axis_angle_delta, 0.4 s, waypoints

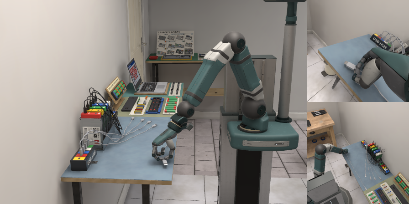R 349 -411 11, 23 6 -97, 25 -97 0, 0, tips 18 37 106, 19 53 107, 6 44 67. Base. Camera 1710 -327 681, -95 -8 -29, -8 100 -2

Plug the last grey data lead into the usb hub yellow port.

position: 0.7 -3.2 5.1; rotation: -0.66 0.33 0.68 11.4; gripper: 0.0; thumb: 0.1 0.6 -0.3; index: 0.1 -0.5 -0.2; middle: 0.0 0.1 -0.2
base: 0.0 0.0 0.0
